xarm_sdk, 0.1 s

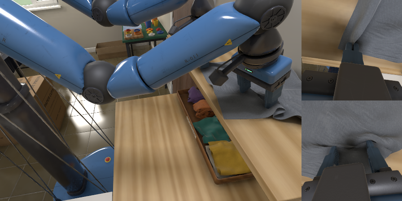R 705 -316 398, 39 13 -91, 32 -95 0, 60. L 639 -137 400, 14 1 -99, -1 -100 -1, 2. Base. Camera 420 -599 668, 6 76 -65, 99 -14 -8
right.set_servo_cartesian([704.7, -316.4, 397.8, 179.7, -24.1, 18.6])
right.set_gripper_position(545)
left.set_servo_cartesian([638.7, -137.1, 400.0, -179.6, -8.3, -0.7])
left.set_gripper_position(20)
base.move(0.0, 0.0, 0.0)

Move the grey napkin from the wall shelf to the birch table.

right.set_servo_cartesian([712.1, -312.7, 397.4, 179.6, -24.1, 21.2])
left.set_servo_cartesian([637.9, -137.3, 400.6, -179.6, -8.7, 2.3])
left.set_gripper_position(38)
